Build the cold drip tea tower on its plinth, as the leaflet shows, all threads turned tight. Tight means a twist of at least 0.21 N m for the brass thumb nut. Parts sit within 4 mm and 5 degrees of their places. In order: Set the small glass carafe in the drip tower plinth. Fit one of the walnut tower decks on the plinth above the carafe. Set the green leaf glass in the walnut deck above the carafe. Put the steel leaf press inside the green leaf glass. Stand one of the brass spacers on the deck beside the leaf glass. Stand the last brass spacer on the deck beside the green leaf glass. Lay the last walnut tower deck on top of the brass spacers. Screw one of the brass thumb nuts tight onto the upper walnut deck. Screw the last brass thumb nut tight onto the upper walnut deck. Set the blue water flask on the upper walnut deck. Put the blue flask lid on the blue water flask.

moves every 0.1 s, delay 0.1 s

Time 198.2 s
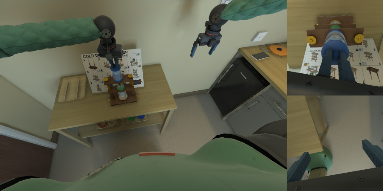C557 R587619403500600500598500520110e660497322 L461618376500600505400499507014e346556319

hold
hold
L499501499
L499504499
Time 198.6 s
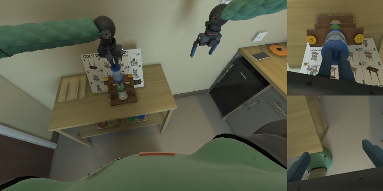C557 R587619403500600500598500520110e659497322 L461619376499600506400499507014e346556319

L499505498
L499504498
L499504499
L500504499
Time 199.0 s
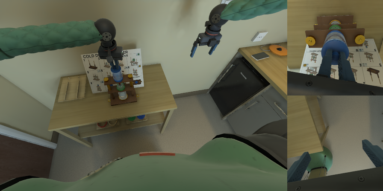C557 R587619403500600500598500520110e660497322 L461621376500600506400499507014e347558319

L500504498
hold
hold
hold
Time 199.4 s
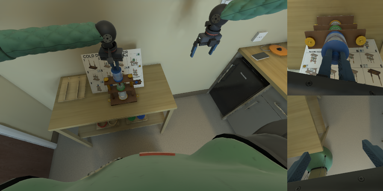C557 R587619403500600500598500520110e659497322 L461623376500600506400499507015e347558319

hold
L499499499500500500516
hold
hold
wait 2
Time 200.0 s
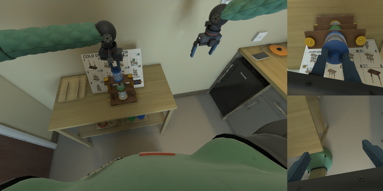C557 R587619403500600500598500520110e660497322 L461623376500600505400499507031e347558319

hold
L499489499
L498479498
L496476495
L492478491
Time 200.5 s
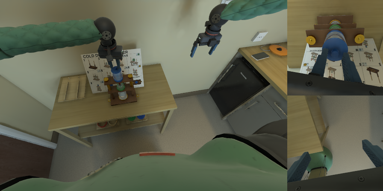C557 R587619403500600500598500520110e660497322 L461617375500600506400499507031e346555318

L484485484
L477492476500500500540e480497480
L470497469500500500540e474497472
L465498464500500500540
